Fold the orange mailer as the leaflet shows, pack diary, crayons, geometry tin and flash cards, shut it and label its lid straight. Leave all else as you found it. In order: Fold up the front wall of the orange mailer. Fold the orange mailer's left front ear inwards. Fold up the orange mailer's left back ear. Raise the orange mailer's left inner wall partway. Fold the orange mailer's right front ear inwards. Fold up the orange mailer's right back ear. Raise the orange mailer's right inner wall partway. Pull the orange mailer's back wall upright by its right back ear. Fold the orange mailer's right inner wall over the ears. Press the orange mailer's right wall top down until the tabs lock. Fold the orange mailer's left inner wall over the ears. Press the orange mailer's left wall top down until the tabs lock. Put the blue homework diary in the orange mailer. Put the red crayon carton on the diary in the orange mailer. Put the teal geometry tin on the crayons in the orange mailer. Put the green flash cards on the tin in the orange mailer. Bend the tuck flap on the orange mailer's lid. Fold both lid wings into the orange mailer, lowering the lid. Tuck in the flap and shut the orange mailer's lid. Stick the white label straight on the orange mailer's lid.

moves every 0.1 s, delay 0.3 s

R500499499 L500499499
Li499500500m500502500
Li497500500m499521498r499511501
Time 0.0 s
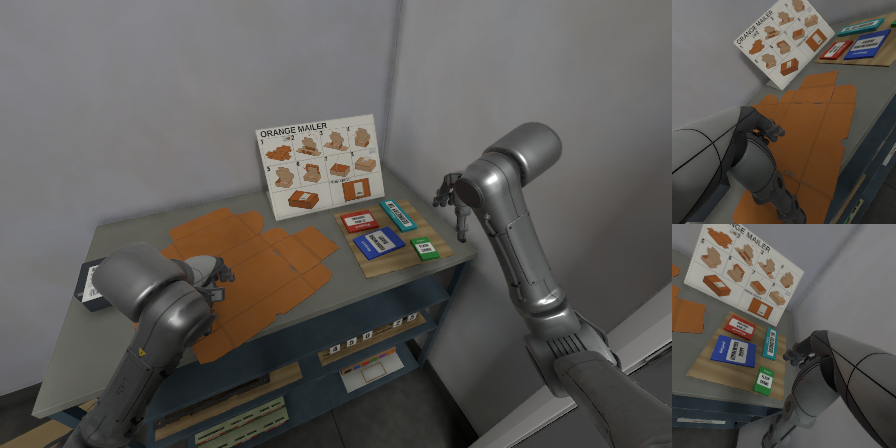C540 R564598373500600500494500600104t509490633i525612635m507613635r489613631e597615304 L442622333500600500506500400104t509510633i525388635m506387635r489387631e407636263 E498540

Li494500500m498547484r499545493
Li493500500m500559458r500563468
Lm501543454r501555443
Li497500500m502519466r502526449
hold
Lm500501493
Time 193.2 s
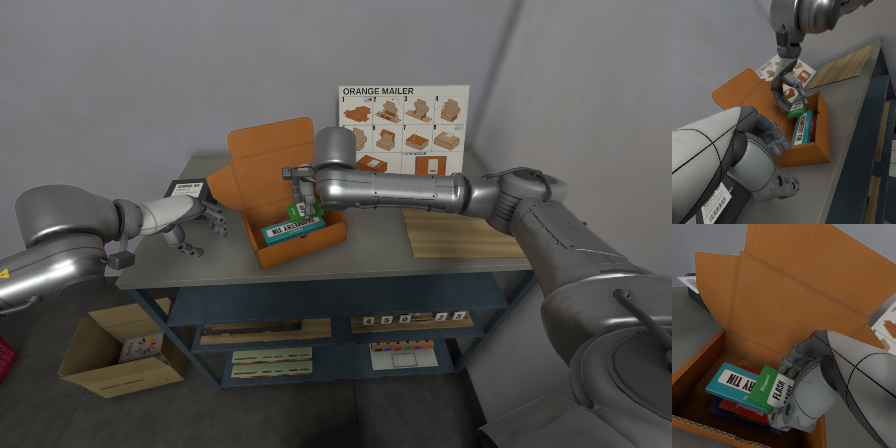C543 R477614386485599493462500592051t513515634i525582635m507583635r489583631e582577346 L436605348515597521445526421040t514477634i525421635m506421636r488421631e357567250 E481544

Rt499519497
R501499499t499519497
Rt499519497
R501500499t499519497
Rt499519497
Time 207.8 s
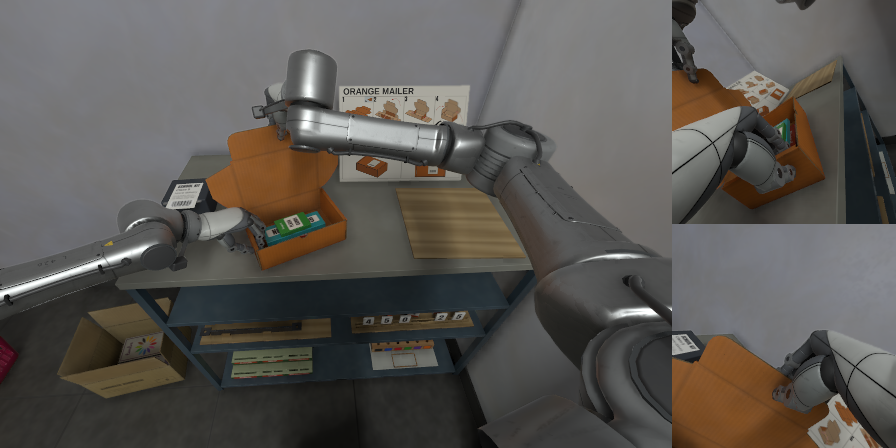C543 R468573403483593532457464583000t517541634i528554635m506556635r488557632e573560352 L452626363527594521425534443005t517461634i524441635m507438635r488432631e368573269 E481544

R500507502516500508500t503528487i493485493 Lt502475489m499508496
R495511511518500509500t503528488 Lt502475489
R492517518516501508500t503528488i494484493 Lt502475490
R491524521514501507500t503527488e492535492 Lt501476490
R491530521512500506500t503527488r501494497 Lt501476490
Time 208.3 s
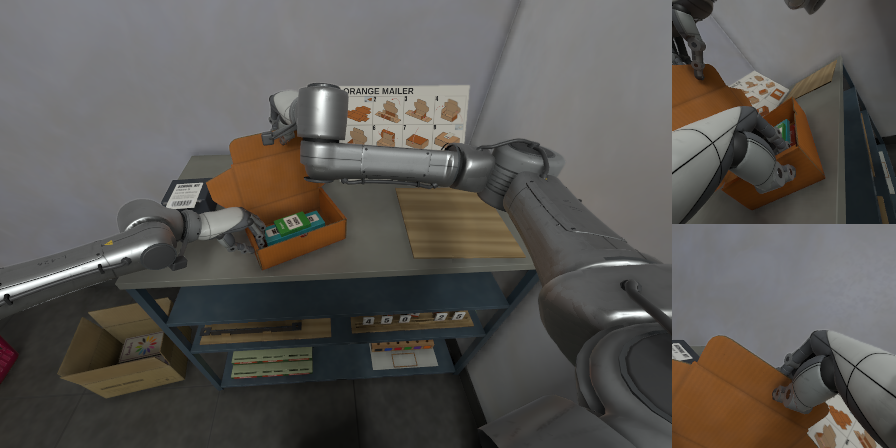C543 R470574400475584548461446575000t517542634i527555635m507556635r488557632e578568350 L452626363527594521425534443005t517461634i525441635m507438635r488433630e368572269 E481544

R491533520511500505500t503525488 Lt501475490
R492533518509500505500t503526488r500495498 Lt501475490
R493532516508500504500t503527488r500497499 Lt501476490
R494534515507500503500t503527488e488527490 Lt501476490m499509496
R495536513505500502500t503527488r500496498e488524490 Lt501476490
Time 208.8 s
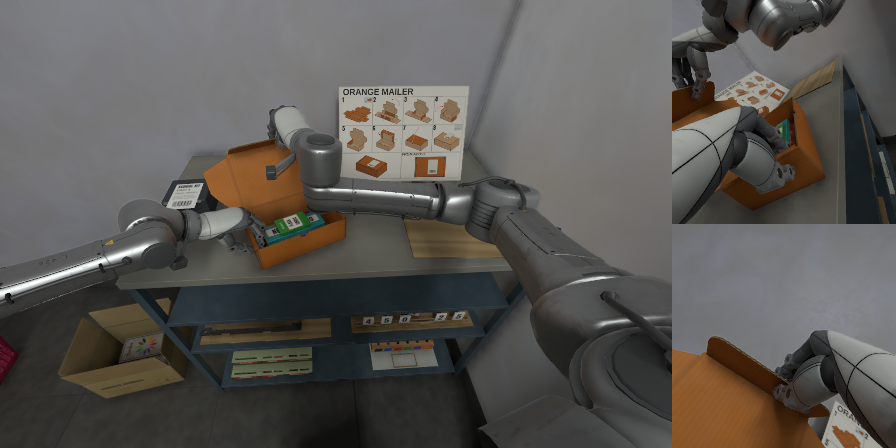C543 R464581410466566567470425559000t517543634i528556636m507558635r489557631e575584346 L452626363527594521425534443005t517461634i525441635m507438635r488433631e368573270 E481544

R497531509503500501500t503526488e490518492 Lt501475490i497515493
R498519503t503526488 Lt501475490m500508496
Rt503526488 Lt501474490i497514494
Rt503526488 Lt501474489
Rt503526488 Lt501474490
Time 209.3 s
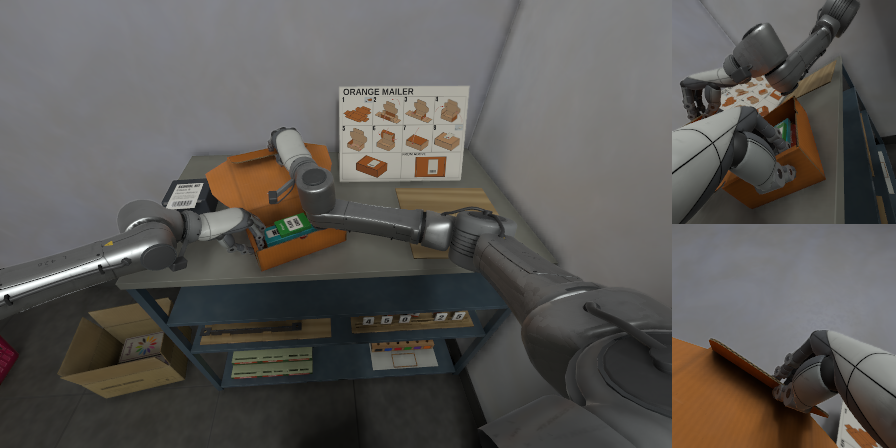C543 R461594418462554575476416548000t517544634i529559637m507560636r489558632e570597341 L452626363527594521425534443005t517462634i525442635m506438635r488433631e368573269 E481544

Rt503526488 Lt501474490
R501500495497500498500t501513495i495490496m499495498r500498499 Lt500487496i499507497m500504498r500501500
R503491492496500498500t500501500i500499500m500499500r500499500 L501498501t500500499i501500500m500501500r500501500
R505483489495499497500t500499500i501500500m500501500r500501500 Lt500501500i500499500m500499500r500499500
R505479488495499497500i501500500
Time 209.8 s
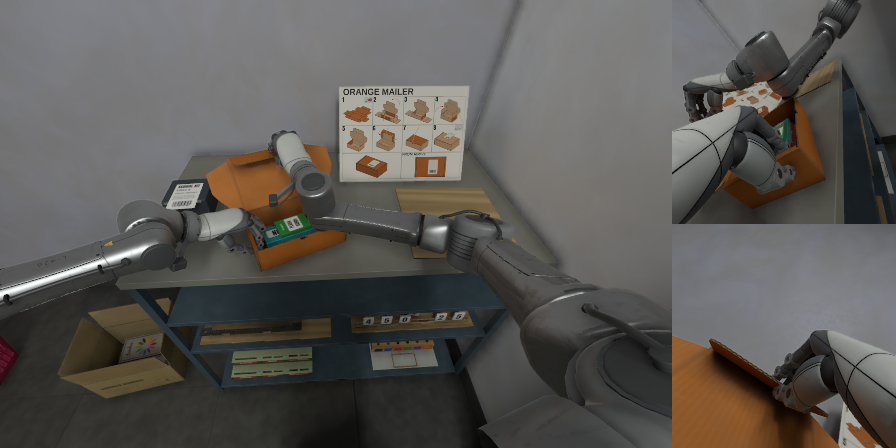C543 R461595419461553575476415548000t517544634i529559637m507560636r488559632e569597340 L452626363527594521425534443006t517462634i524442635m507438635r488433631e368573269 E481544

R505478489495500498500t500499499i501503500m500501499r500501500 L501498500t500499500i499499500m500498500r500498500
R505480490495500498500i500502500m500502500r500502500e505481508 Lt500499500i500498500r500498500
R505481489495500497500t499496500i501508500m500505500r500505500e506480508 L501491499t500503499i500495500m500495500r500495500
R505481489496500497500t499491501i498508497m500507500r500508499e505481507 L500477499500499500500t499507499i500489500m500492500r500491500
R507479485496500498500t498488501i497516496m500509500r500509499 L498470498498495498500t498512499i501486500m500489500r500488501
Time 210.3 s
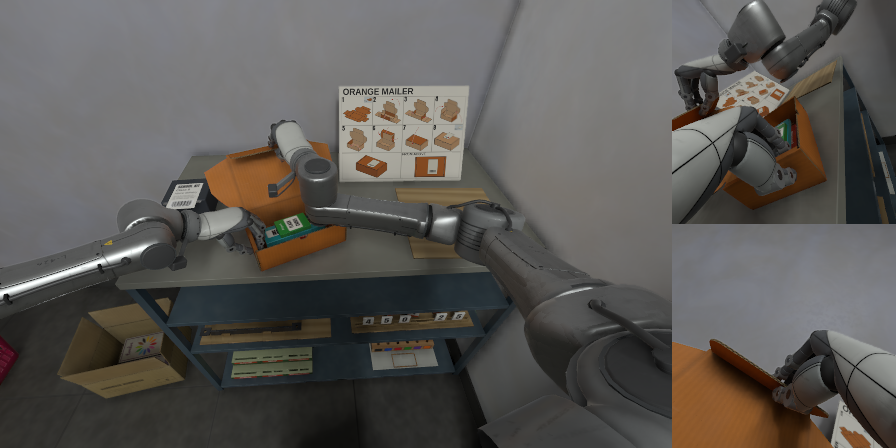C543 R463587414463559571473419553003t517541634i529560637m507561636r488560632e573592343 L452626363527594521425534443010t516465634i524441635m507437635r488432631e368572269 E481544

R511473479496500498500t498487500i498512498m500510500r500510500 L494474498496489495500t499508500r500492501
R515473477494501499500i498509501m500508500r500509500 L491484499495485493500t499503500i501494500
R519475482491502501500t499496500i498502501 L490490499495484493500r500501500
R523483492487502504500e516481501 L489494499494483493500
R524492502485503507500e518488498 L490495499494483493500r500503500
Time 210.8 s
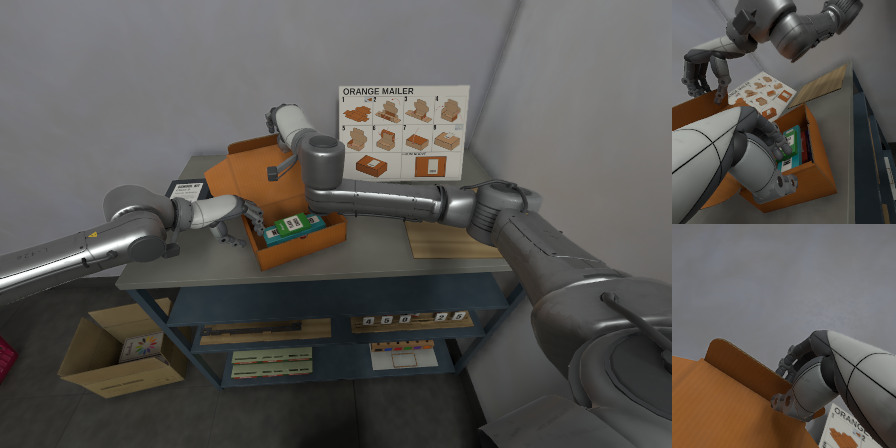C543 R467577406465566566470425559027t515530634i527574634m507571636r488570631e577582345 L451616363529594520431535437033t514475633i525427635m507426635r488419631e366570267 E481544

R526498508484504509500e517493496 L490495499494483493500
R525501510483504509500e516494496 L490495499495484493500r500503500
R525501511483504508500 L490495499495484493500
R525500510484504508500 L490495499495483493500
R525500510484504509500 L490494499495483493500
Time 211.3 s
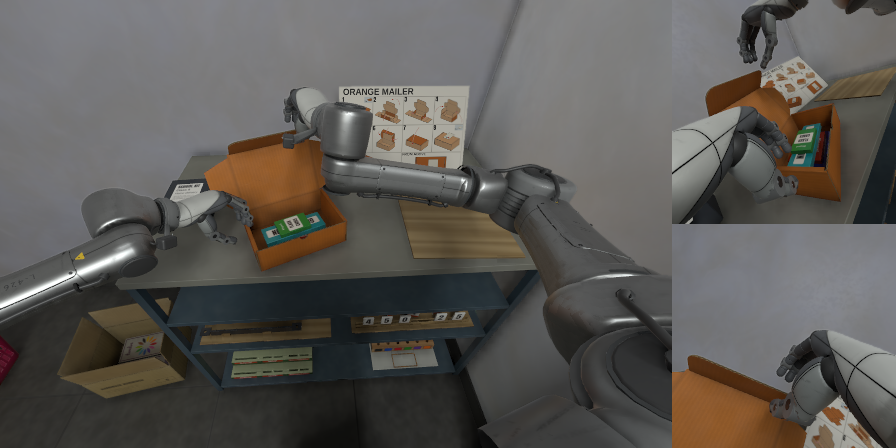C543 R478571404462577552479438576034t514526634i525576635m507576636r488576631e586575345 L445612363534592520458534416034t514475633i525425635m507424635r488422632e365579260 E481544

R525501510484504509500 L490494499495483493500
R525501510484504508500 L490494499494483493500
R525501511484504508500 L490495499494484493500
R525503512484504508500e513491495 L490494499494484493500
R525505513483502509500e513490495 L490494499495483493500
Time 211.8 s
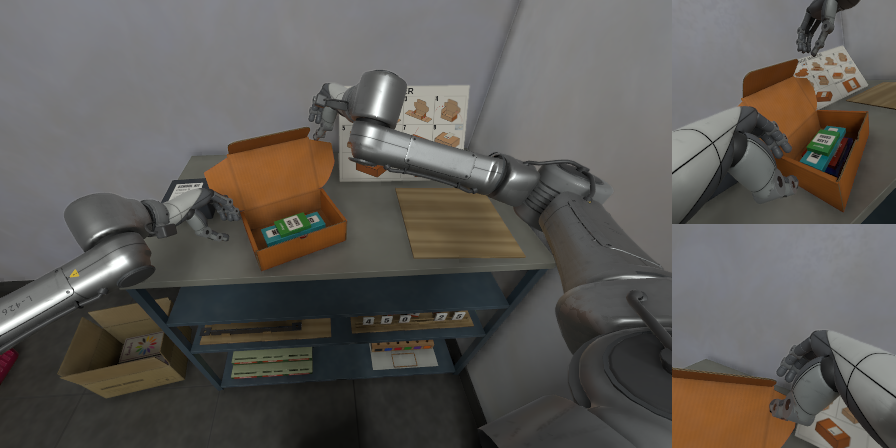C543 R490572409452583530492462592034t514526634i525576635m507576636r488576631e595572343 L440609363540589523489530405034t514475633i525425635m507424635r488423631e366589256 E481544

R523509516484499508500 L490493500495483493500
R520514521486494508500 L488494501494484493500
R514519524490489507500 L488493503494484492500
R507523526494485506500 L487493504494484492500
R502525525498483505500 L485491508495484492500
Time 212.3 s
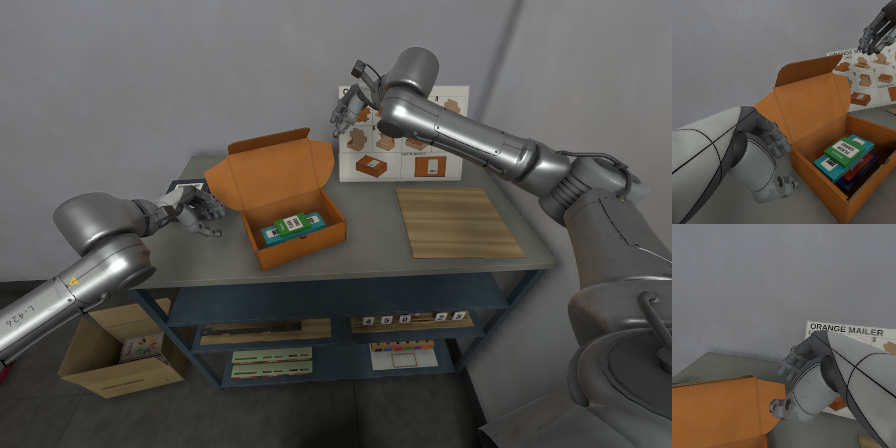C543 R502575415441580507499491600034t514526634i525576635m507576636r488576631e603567340 L435607363544585527522519404034t514475633i525425635m507424635r488423631e369595255 E481544

R499525525500482504500 L481488514495485491500e503495511
R498525525500482504500 L478486524497490490500e502491513
R497525525500482504500 L476485535501498490500e502487515
R497520518500486503500 L475484543504504491500e504485519
R497510507501493501500 L475483546505507492500
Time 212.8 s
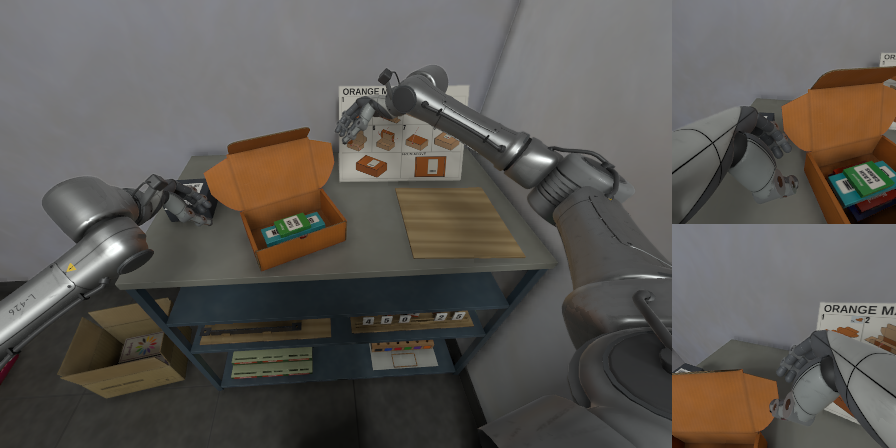C543 R505587428435573481473501596034t514526634i525576635m507576636r488576631e597569342 L427602367549581532550504413034t514475633i525425635m507424635r488423631e371596258 E481544

R500501500501498500500 L481485535505506494500
L490490516
hold
hold
L500500499
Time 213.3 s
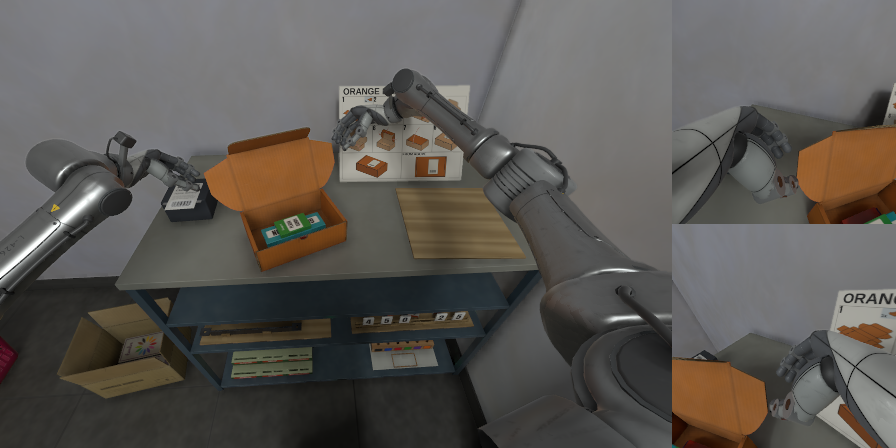C543 R504595435436570468454499589034t514526634i525576635m507576636r488576631e583570347 L416595387563571532546499411034t514475633i525425635m507424635r488423631e372588266 E481543

hold
hold
L501500500
hold
hold
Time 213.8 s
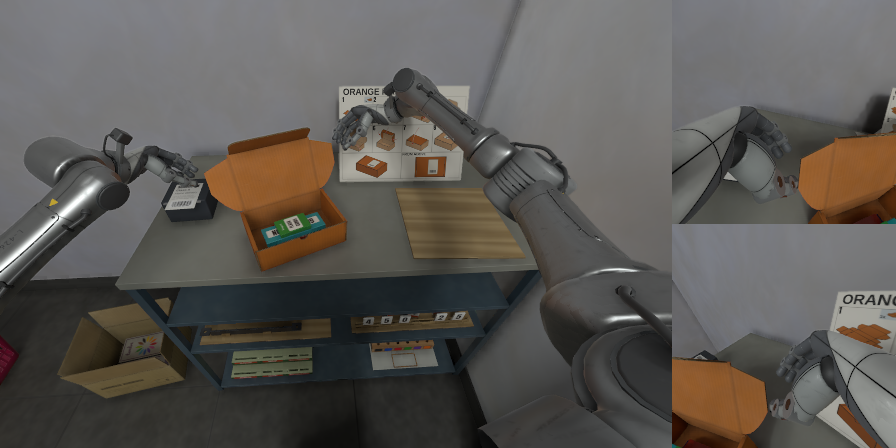C543 R504595435436570468454499589034t514526634i525576635m507576636r488576631e583570348 L415594389563570533546500411034t514475633i525425635m507424635r488423631e372588267 E481544

hold
R491506493t501505500i500497500m500496500r500497500 L509506501t500499500i500503500m499503500r500504500
R482511488i500496500m500495500r500495500 L518511504t500497501i500504500m499504500r500505500
R477509486i500496500 L523509507i500504500m500504500
R478503487t500503499i500499500m500499499 L522502509t500497500
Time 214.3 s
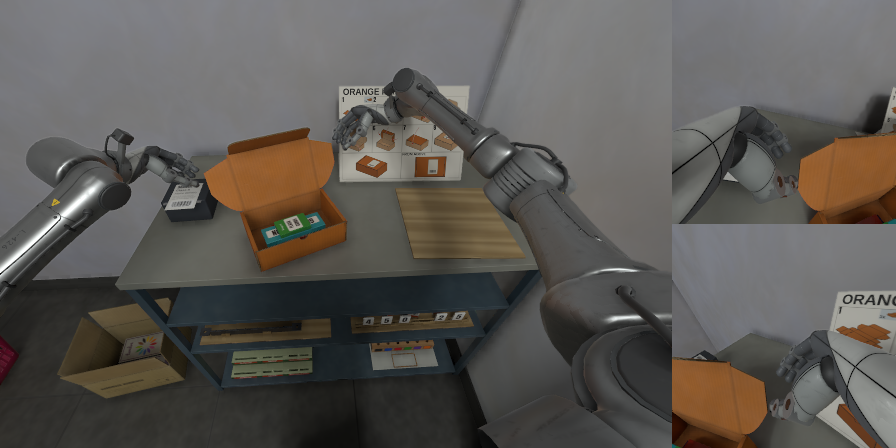C543 R504595435436570468454499589034t514526634i525576635m507576636r488576631e583570348 L415595389563571533546501411034t514475633i525425635m507424635r488423631e373588267 E481544

R478499487t501511498i500495499m500497499 L522499509t500498499
R479498487t500499500i500501500m500499500 L521499508t501489497i499506498m500503499
R486498491t500504499i500497500m500498500 L513499505t500498500i500501500m500501500
Rt499494501i500501501m500501501 Lt500494499i499503499m500501500
Lt501488496i499507498m500504499
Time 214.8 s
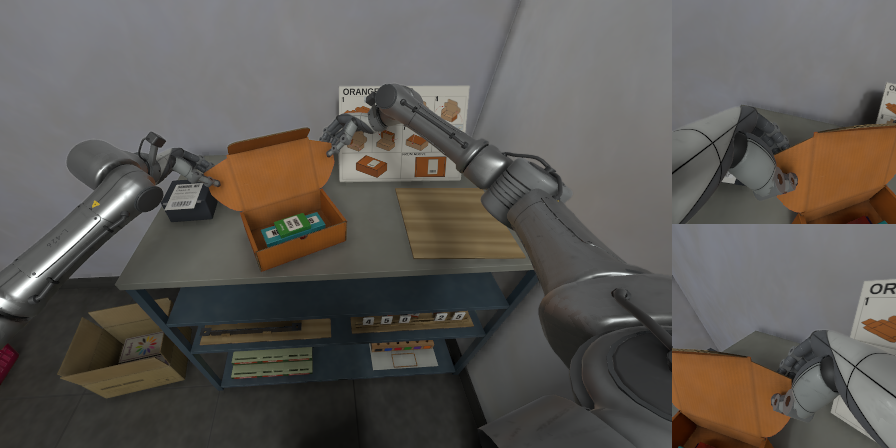C543 R493598429437570468454499589019t516536633i525570635m507570635r488571631e583574347 L427598394563571533546500411026t515471634i525429635m507429635r488428631e379592273 E481544

Rm500501500 Lt499502501i500498501m500499501
Lt499506502
Lt498510503
L499498498
hold
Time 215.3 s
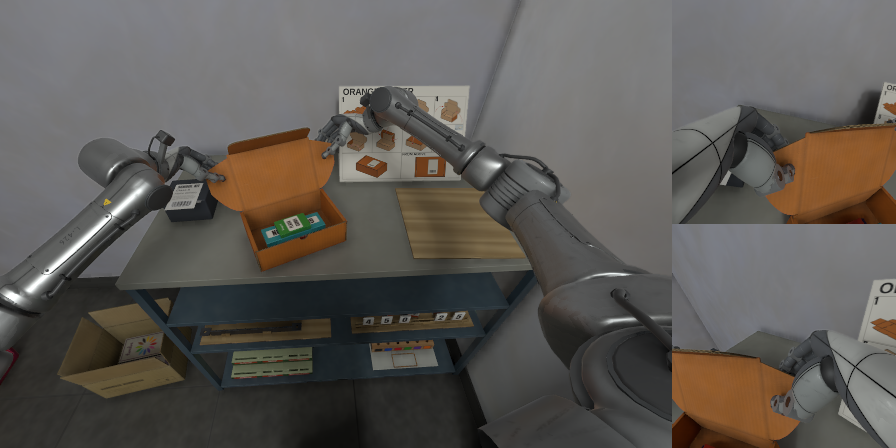C543 R491598427436570468454499589024t515531634i525571636m507571635r488571631e582574347 L429598395563571533546501411014t517462632i524434634m507431635r488428631e381592275 E481544

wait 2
Rt501503500i500496500m500497500r500497500 Lt501497500i500504500m500504500r500504500
Rt501505500i500494500m500495500r500495500 Lt501495500i500505500m500506500r500505500
Ri500494500 Li500506500r500505500
Rt501504500i500494500m500495500r500495500 Lt501496501i500506500m500506500r500505500
Rt501503500i500494500m500495500r500495500 Lt501497501i500506500m500506500r500505500
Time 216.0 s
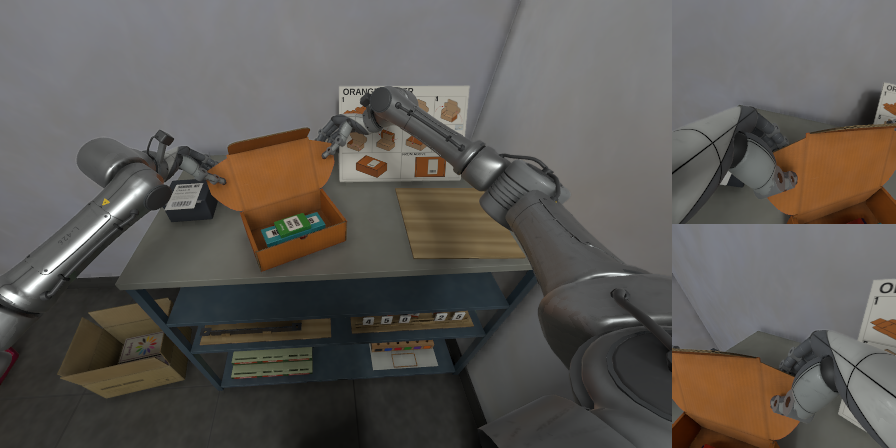C543 R491598427436570468454499589023t515531634i525570636m507570635r488571631e582574347 L429598395563571533546501411023t515469634i525430636m507430636r488429631e381592275 E481544

Rt501503500i500494499m500495500r500495500 Lt501496500i500506500m500506500r500505500
Rt501503500i500493499m500495500r500495500 Lt501494500i500506500m500506500r500506500
Rt501503500m500495500r500495500 Lt501494500i500506500m500506500r500506500
Rt500499500i500499500m500495500r500495500 Lt500499499i500503499m500501499r500506500
Rt500501500i500499500m499500500r500495500 Lt501493497i499506497m500501498r500507500
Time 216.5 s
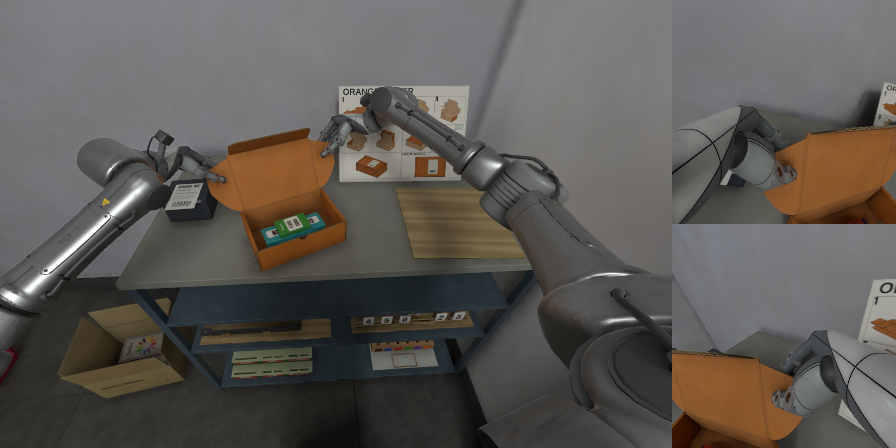C543 R491598427436570468454499589008t516537634i525560636m507562635r488563631e582574346 L428598395563571533546501411007t516462635i525439636m507440636r488437632e381592275 E481544

Rt501508498i499496499m500500499r500495500 Lt501486494i498510495m500502498
Rt501514495i498493497m500499498 Lt502479492i498509495m499503498
Rt501512496 Lt502480493
Rt501511497i499492497m500497500r500498500 Lt502483494i498511495m500503499r500501500
R501498497500503500500t500511497i499490497m500498500 L500498497500496500500t501485495m500504499r500504498
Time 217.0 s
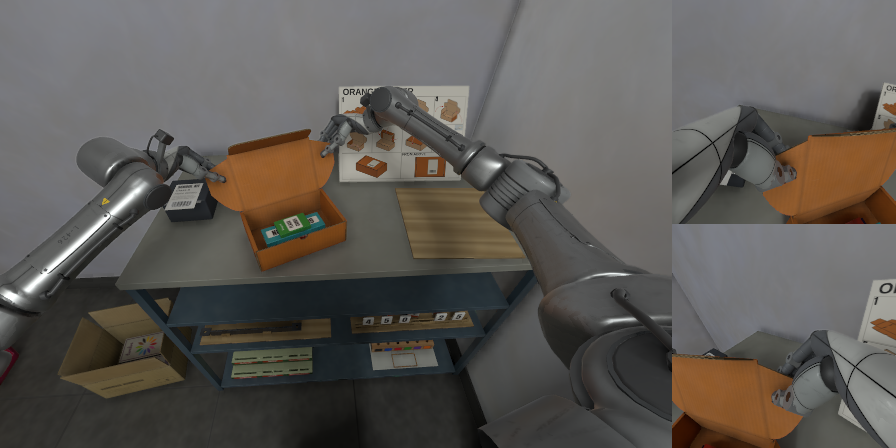C543 R491598427436570468454499589004t516538634i525557636m506558635r488555631e582574347 L428598395563571533546500411002t516462635i525444636m507444634r488447632e381592275 E481544

R503498495500510499500t501513496i498489496m500497499 L502497494500490500500t501485495
R504498492500515500500t501514495i497488495r500497498 L504497492500486500500t501485495
R504497491500516500500t501514494i497489495 L504496492500484500500t501484494
R503498491500516500500t501515495m499498499r501496498 L504497493500484500500t501484494i497511496r501503499e511510504
R502498491500516500500t501515495r501497499 L504498493501484500500t501484494
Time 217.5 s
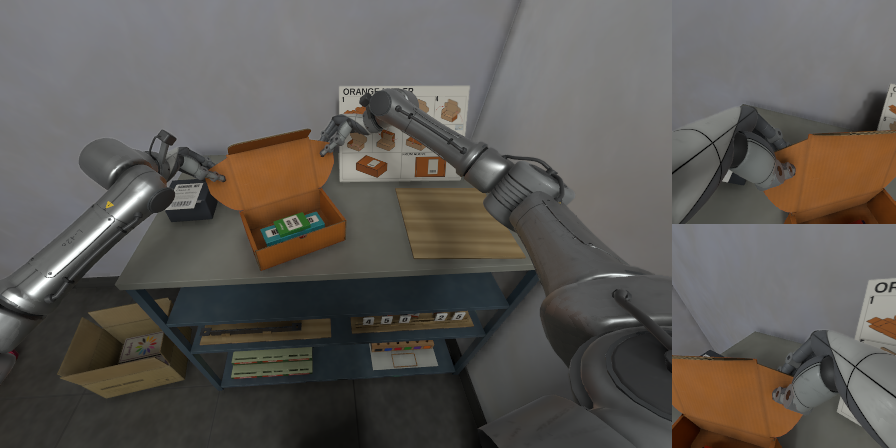C543 R491598427435571472460500592000t517541634i525557636m507556634r488553632e585575345 L429598394561571536551500414000t517458634i526442636m506445634r488448632e382594274 E481544

R502498490500516501500t501515495i498491496 L505497492501484500500t501484494m500504498
R502498489500515501500t500515495e506512493 L506497491500485500500t501484494r500505498
R502498487500514501500t500515495r500495498 L507497490500486500500t501483494i498509496
R502498487500513500500t500515495i499492497 L508497490500486500500t501483494i498508497r500506497
R501498487500513500500t500515495r500494497 L509497490500486499500t501483494
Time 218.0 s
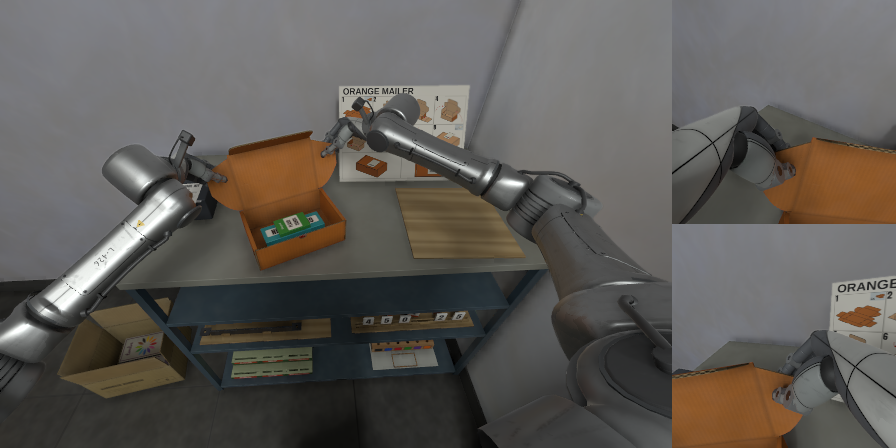C543 R492597424430571491487500599000t517541634i524556635m506556634r489554632e594579341 L430596392548571552573501432000t517459634i525444635m506445635r489447632e388600276 E481544

R500497487500514501500t500515495 L509497490500487499500t501483494
R500499484500515501500t500514495 L511499489500486500500t501483494
R499500481500515501500t500514495 L514500488500485500500t501483494e522505512
R499501478500516501500t500514495r500495498 L517501487501484500500t501483494e524504512
R499501477500516501500t500515495i498491497m500496499 L518500486501484500500t501483494
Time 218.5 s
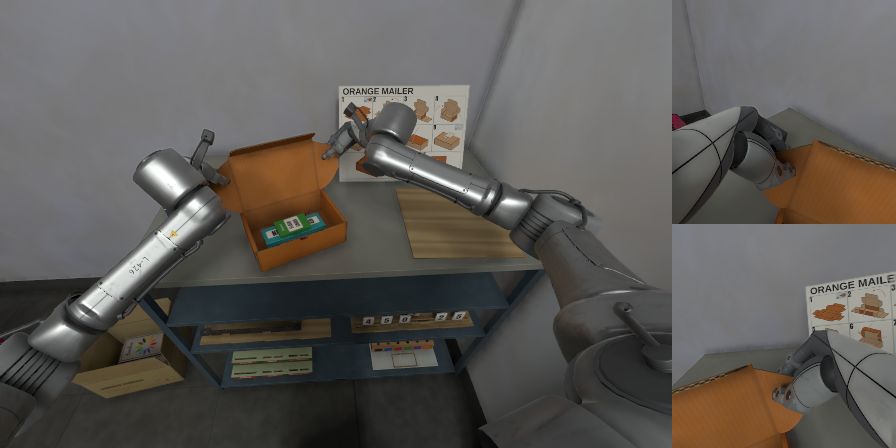C543 R494596419430570509512499599000t517541634i525556635m506556634r489555632e596586337 L433595387534570562588500452000t517459634i525444635m507445634r488447632e395604279 E481544

R495501479500515501500t500515495r500496498 L519500489501485500500t501484494
R490501483500513501500t499514495i498490496m500496498 L519501496501487500500t501484494i498509496
R485502485500512500500t499514495i498488495e476511505 L519501501501488500500t501484495i498510496r500503499
R483503486500511500500t499514495i498489495r500500501 L520501503501489500500t501484494r500501500
R486504484502508501500t499513495m500498499r500501501 L520503500502492501500t500485495
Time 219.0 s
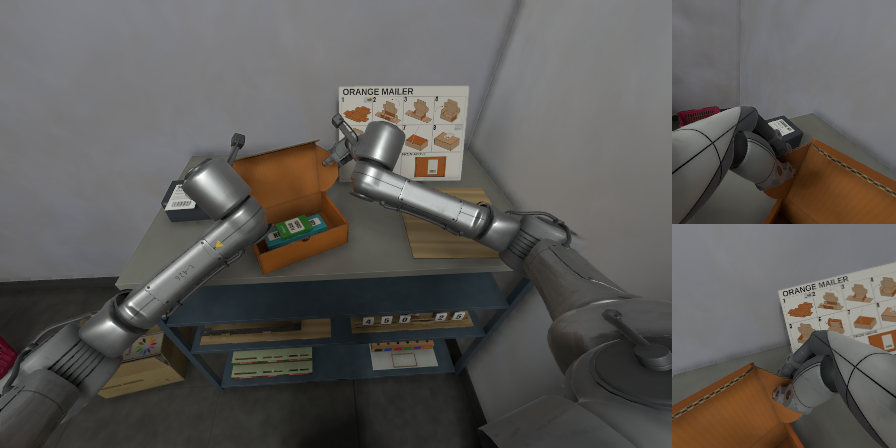C543 R495596411434569529539499592000t517542634i525557636m506555634r489553631e592595335 L439596382514569570598501479000t517459634i525443636m507445634r489449631e407607285 E481543

R492508482505503503500t501515495i496485495 L518507494505498502500t501484494m499505498
R498512480507499504500t501514494r500499499 L516511488507502503500t501486495i497517494e499510491
R502516479508496504500t501513495 L516515485508504504500t501486495r500501499
R503520481509496504500t501513495i497481493 L514519485508504505500t501487495
R504524482509495504500t501512495e520521474 L513523485509505505500t501487495
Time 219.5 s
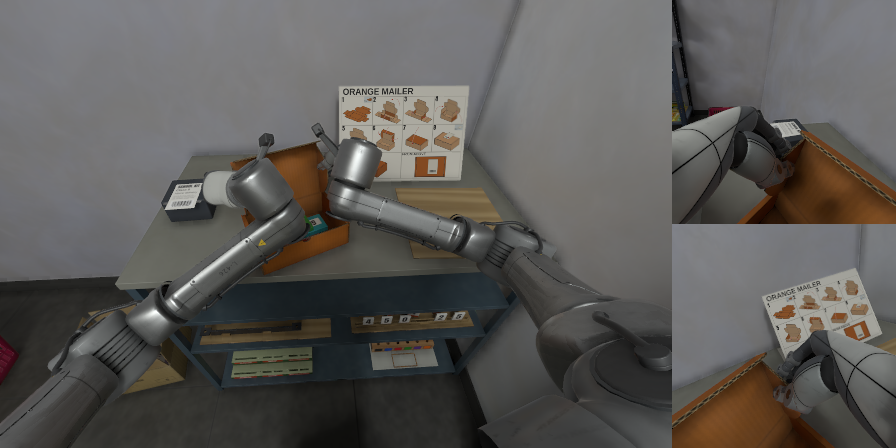C543 R493596405439565545556496582002t517544633i526564637m506558635r489551631e585601334 L445596381499566575600504498001t518456633i526436638m507441636r489450631e418608289 E481544

R504527484509495504500t501512495e520520473 L510526486509506505500t501487495e496525475
R504527486509495504500t501512495r500501500e519519472 L508527488508506505500t501487495e500528471
R504527488509495503500t501513495 L506527490507506506500t501487495e502527470
R503526491509495503500t501513495 L505526491507505506500t501487495e501524471
R501521493506495502500t501513495 L503521494505505504500t501486495m500507497e500518477
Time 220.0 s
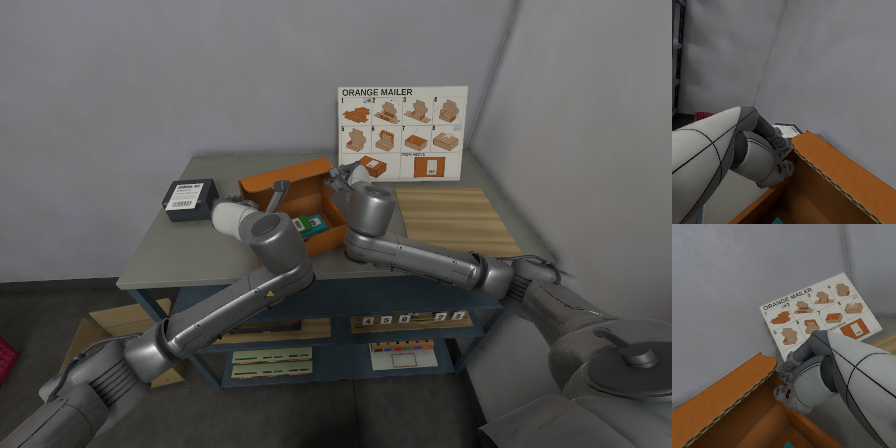C543 R497603397433551554555486582002t518544633i526565638m507559636r489550630e594611323 L449603372495550586599514498001t518455633i527435638m506441636r488449631e415617281 E481544

R499514497t501513495i497483494 L501514498t501485494m500506497
R497507500500498499500t501514495m500495498 Lt502485495
Rt501514495 Lt502484494i496518494m500505498
R497505501t501514495 Lt502484494
Rt501514495 Lt502484494
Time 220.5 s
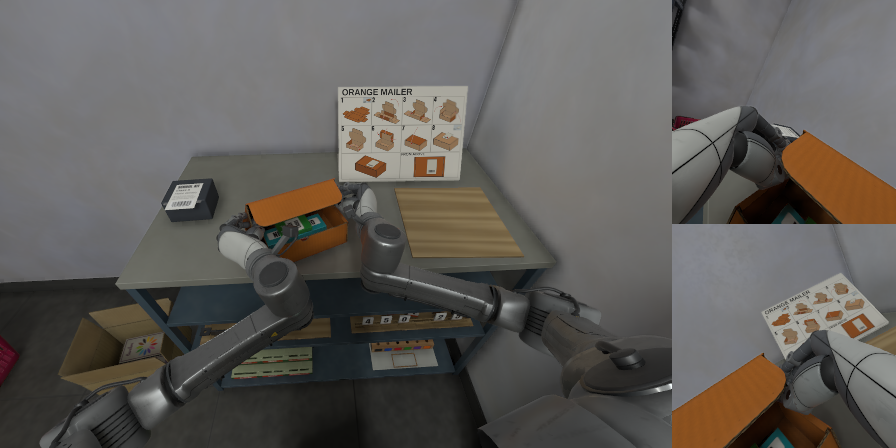C543 R500611393427539557552477582002t517543633i526564637m506558635r489551630e600618312 L451611368495539592597523496003t517458634i527435638m506442636r489451630e416627269 E481544

Rt501507498i498491498m500498499 L499505502498502500500
R498504500t500501500i499500500m499500500 L499505502498501500500
R499504499t500499500i500501500m500501500r500501500 L498505502498501499500
R500504499m500501500 L498505502498501499500
R502502499499498499500t500499500i500500499m500501500r500502500
R502501498m500502500r500502500
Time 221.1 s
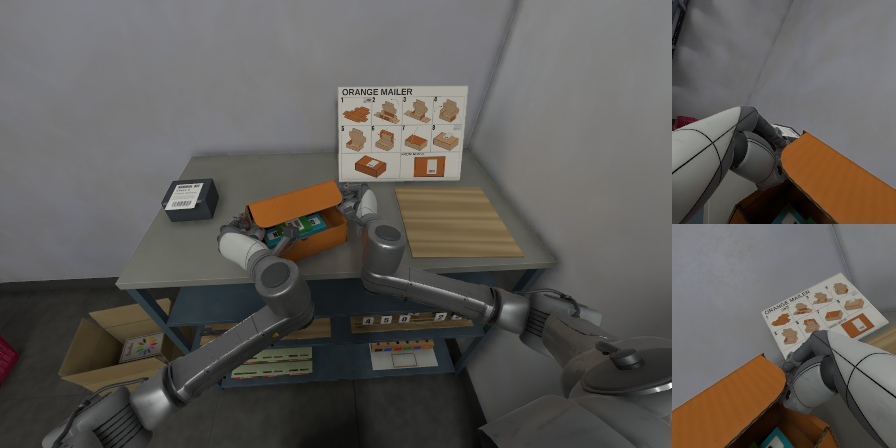C543 R500612393427539557552477582004t517542634i526565638m506558636r489551630e600618311 L451611368494538592597523497002t517458634i527436638m506442636r489451630e417627269 E481544

R506499491500498499500t499496500i499503499m500505500r500506500 L498504501
R512498478500499499500t498490500i499508499m500510500r500512501
R518496474499498497500t498485500i499509498m500512500r500516501e524491487 L499504501498501500500
R521493481497495493500t498484500i499508499m500513500r500518501e532476496
R521491494496491489500t498488500i500508499m500512500e535460507
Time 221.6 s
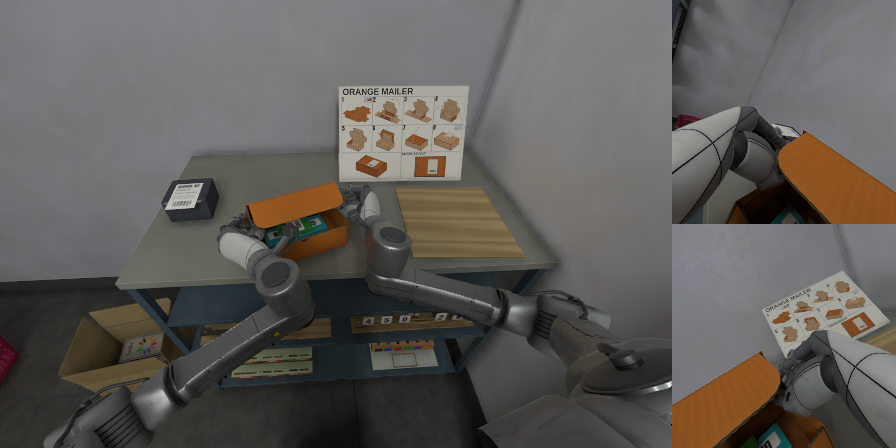C543 R502612390426540555550477584012t516537634i526568637m507562635r489556630e603618309 L451611368494538592598522497001t517458634i527437637m506443636r489451630e417627269 E481544

R519491504494489487500t498490500i500508500m500511500r500512501e534450514
R517490508494489485500t499491500i500510500m500511500r500513500e530443518
R514488509494489485500t498490500i500510500m500511500r500514500
R510485508494489484500i500508500m500508500r500511500
R504482507493488484500t499497500
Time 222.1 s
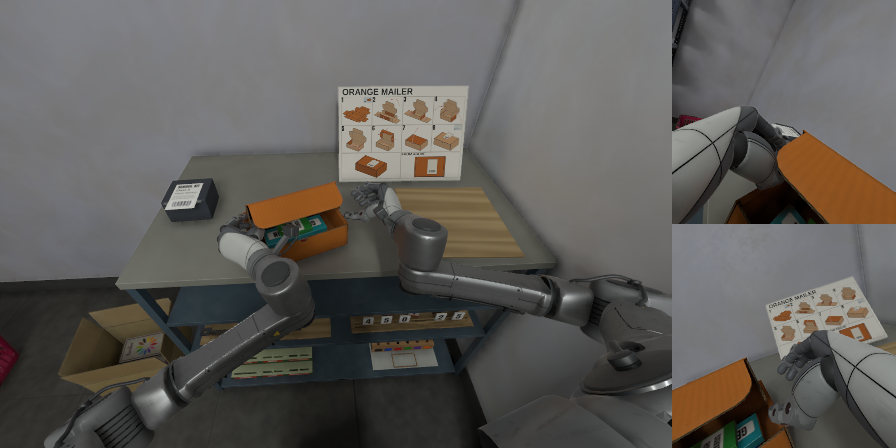C543 R512610385428555542535476591048t513518634i525582635m507581635r489579631e619604309 L451611368494539592598522498001t517457634i527437638m506443636r489451630e417627269 E481544

R499480505493488485500
R496478503494489485500t500501500
R494478501494489485500
R492478501493489484500
R490480501493489484500
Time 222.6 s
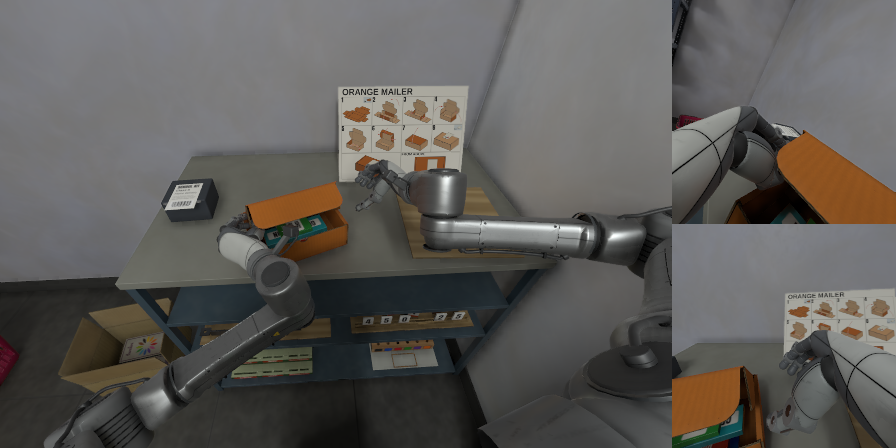C543 R516603388439576521510480598065t512510634i525591635m507591635r489592632e626575319 L451611368494539592598522498001t517457634i527437638m506443636r489451630e417627269 E481544

R487481501494488485500
R484484499494488485500
R481487498494489485500 Lt503483494m500503499
R475491497493489485500
R470495496493489484500
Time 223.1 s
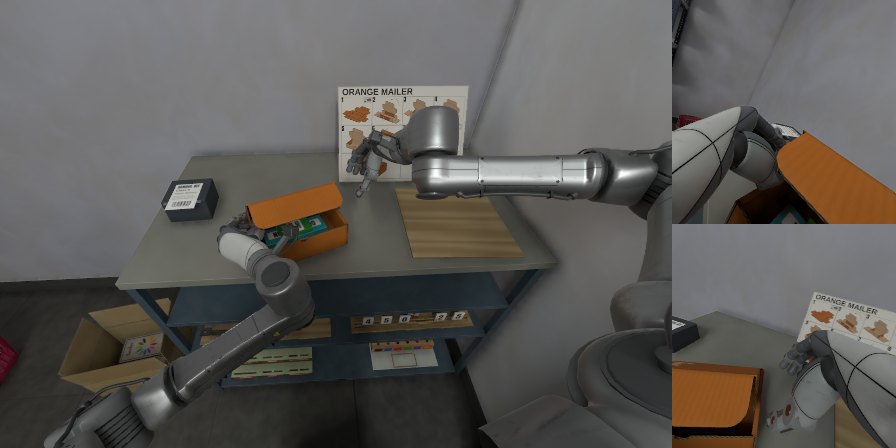C543 R512593388460592502485491598064t512511634i525591635m507591635r489592632e621554329 L451611368493539592598522498001t517457634i527437638m506443636r489451630e417627269 E481544

R465498494494488484500e456487529
R463500493494488485500e450491528
R462502493494489485500e449492525
R462504493494489485500
R468511494496491488500
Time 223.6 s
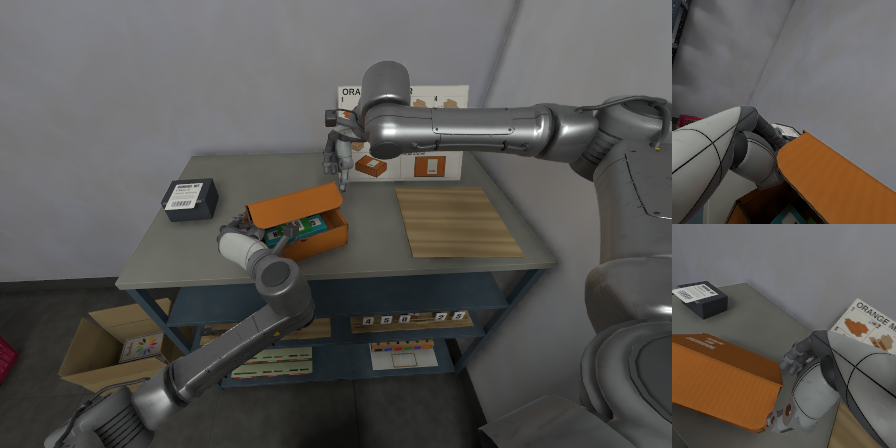C543 R499591385488598486465509593064t512511634i525591635m507591635r489592632e602546342 L451611367493539592598522498001t517457634i527437638m507443636r489451630e417627269 E481544

R480519496498494493500 L499502501
R492522497499498497500
R498512498
R500503499500500500500
hold
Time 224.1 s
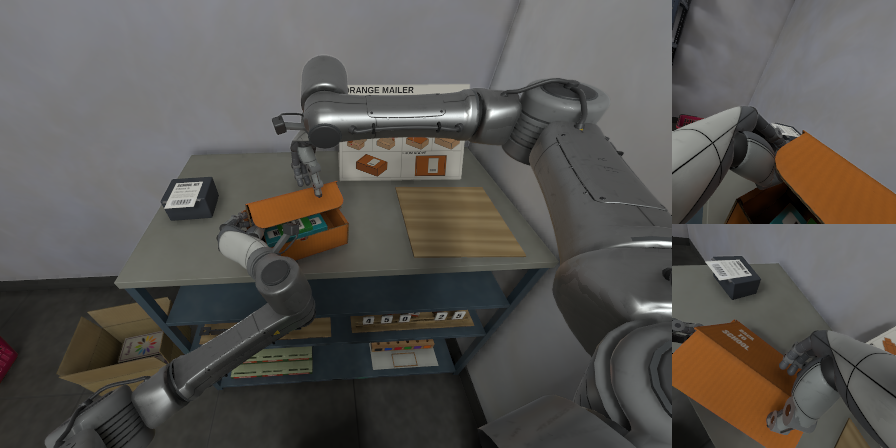C543 R486596382511597478455525586064t512511634i525591635m507591635r489592632e580543351 L451610367494539592598522498001t517457634i527437638m507443636r489451630e418627269 E481544

R500499499
L500502499t502491497i498508498m500501499
L501502497t500499500i500501500m500500501
L501502496498503501500t500501500i500499500m500499500r500499500
L501502495t500501500
L501501495i499500499m500499499r500498500
L502500495499502501500t500501499i499500499r500498500e502504495
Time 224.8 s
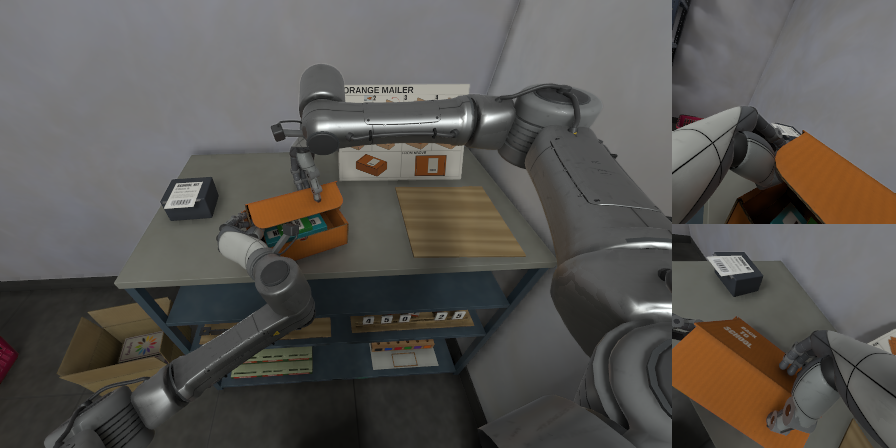C543 R485598382511597478455525586064t512510634i525591635m507591635r489592632e579545351 L451611367494539592598522497002t517458634i527436638m507442636r489451630e418627268 E481544

L505498489t499504500i499496499m500495500r500494500e508510489
L510497477t498510500i499494498m500490500r500492500
L508496469498502500500t498512500i499492497m500488499r500482501
Rt500501500 L498494470495505500500t498512500i499492498m500488499r500480501
L484493475491508500500t499508500i499495500m500491500e488509477
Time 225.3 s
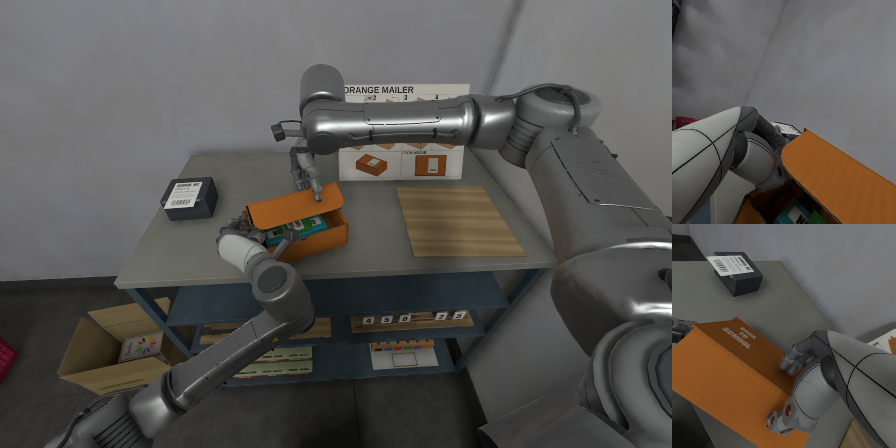C543 R485598382511597477455525586065t512510634i525591635m507591635r489592632e579545351 L453611364496541591597523494008t517460634i527433637m507440636r489448630e418629265 E481544

L472493480488510499500t499504500m500495500r500491500e481506476
L474494485489509499500t500501500r500497500
L487495492495505500500i500501500
L497498498
hold
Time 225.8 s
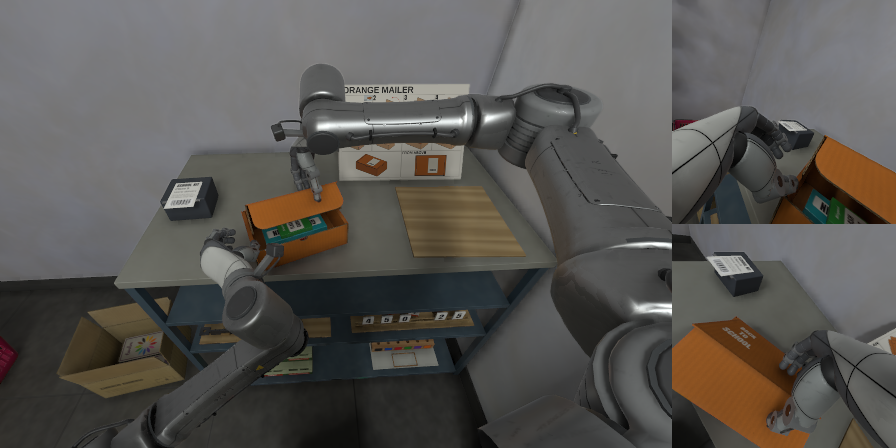C543 R485598382511597477455525586064t512510634i525591635m507591635r489592632e579545351 L450609351506551586596521481035t514475634i525423635m507425635r489425631e415634255 E481544

hold
L500499498500500500500
R500499498501500500500i500498500m500498500r500498500 L498499499499501500500
R502502497506501502500t500500499i500495500m500495500r500495500 L491497503494506500500
R503505496511503505500t500499500i500492500m500491500r500492500 L484495507489511500500
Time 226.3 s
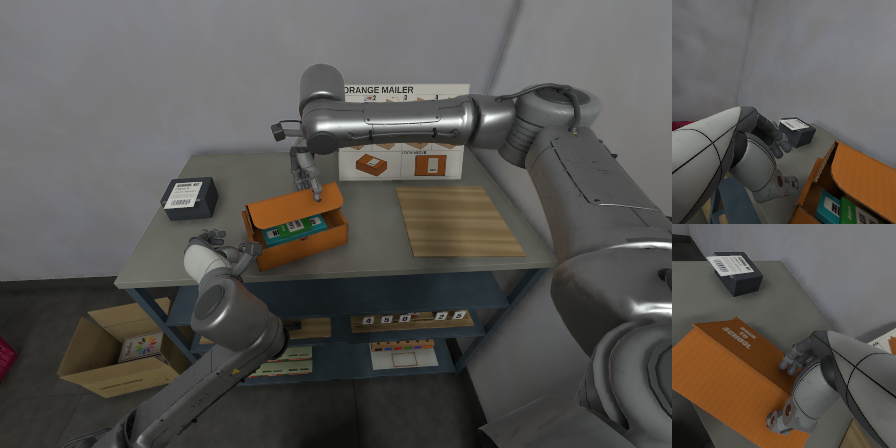C543 R485598382511597477455525586064t512510634i525591635m507591635r489592632e579545351 L446608349510555583595520476035t514475634i525424635m507424635r489424631e412634253 E481544

R504507495513504506500i500495500m500495500r500495500 L481493508487513500500
R503507494513503506500i500495500m500501500r500495500 L480493508486513500500
R503507495515502507500t500507500m500499500r500494500 L480493509486514500500e471478510
R502508496517501508500t501510500i500497500m500497500 L480493509486514500500e470475510
R501509497517500508500t501509500 L481493509486514500500
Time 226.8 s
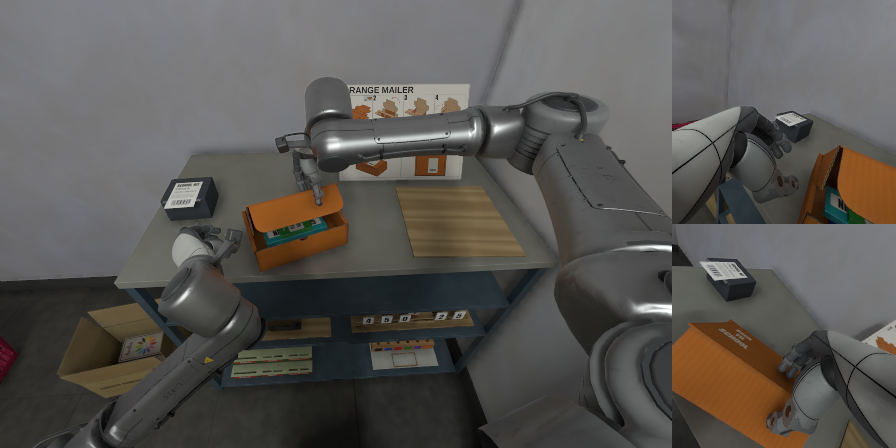C543 R486600381505599489457512589059t512509634i525584636m507584636r489585632e584548350 L442607351520565573591515461035t514475634i525424635m507424635r489424631e405630254 E481544

R500508498516500508500t500508499i499496499m500496499r500496500 L483494509487513500500
R500508498514500507500t500507499i500495499m500496499r500496500 L489496505492508500500
R501509497512500505500t500507499r500496500 L495497501
R502512494512500505500t500505500i500497500m500497500
R503514492513500506500t500505500
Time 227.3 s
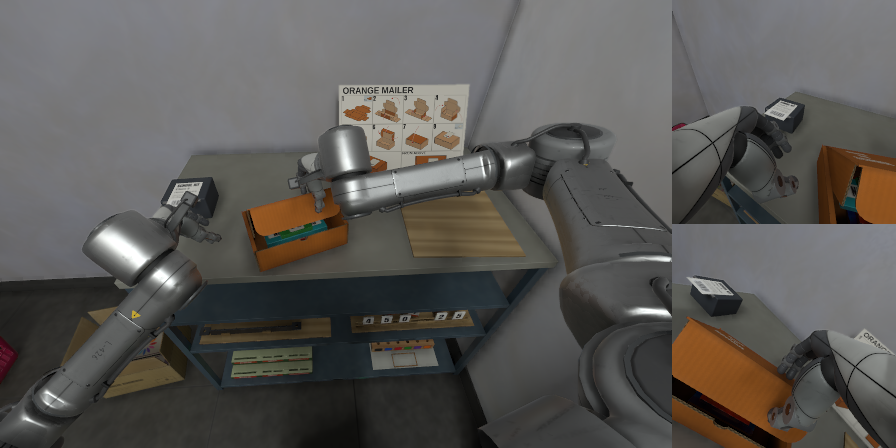C543 R486603381492598517459481589049t513516634i525580635m507581635r489579632e591558347 L433605355536580547578502438035t514475634i525424635m507424635r489424631e391619259 E481544

R503517492513500506500t500504500r500498499e507527491
R503518492512500506500t500504500e506527490
R502516493510500505500t499504500
R502513494507500503500t500507500i500496500m500497500r500500501
R501508496504500502500t500507500
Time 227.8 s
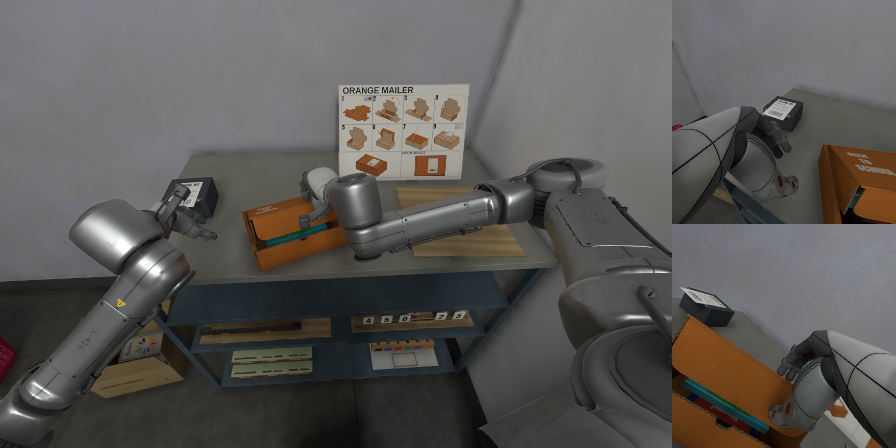C543 R487608380482591538462458582043t513519633i525577635m507578635r489575631e595571343 L431604356537582545577500436035t514475634i525424635m507424635r489424631e390617260 E481544

Rt500507499
Rt500507499m500496499r500498499
R499501500t500507499
R499501500499500499500t500504500i500498500m500497500
R500500498495500497500t500502500i500499500m500499500r500500501
